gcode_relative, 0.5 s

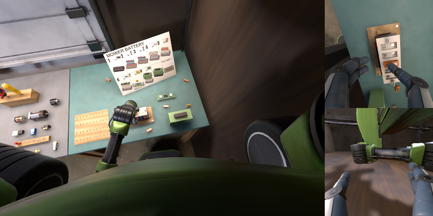R -4 -227 1275, -13 -2 99, -99 3 -13, 126, tips 0 -75 146, 12 74 147, -12 74 147. L 378 121 972, 1 0 -100, 99 -16 1, 42, tips 0 29 145, 12 -30 147, -12 -30 146. Base. Head -7 68. Camera 82 -7 1794, 37 -4 -93, -12 -99 0

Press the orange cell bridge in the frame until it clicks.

T1 G91 G1 X0.4 Y0.0 Z0.0
T2 G91 G1 X2.1 Y-3.7 Z23.7 A-1.9 B0.3 C2.8 S51.1
T2 M100 (thumb) 0.0 2.4 -0.2
